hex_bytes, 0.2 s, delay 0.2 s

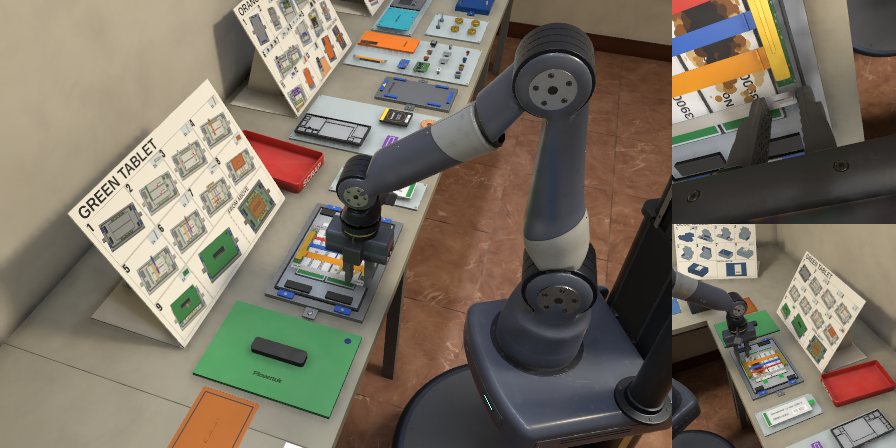R 40 860 786, 0 100 0, 94 0 -35, 25. Camera 1673, 0 68 73, 100 0 0

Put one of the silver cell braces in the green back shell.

800800800800800800C66
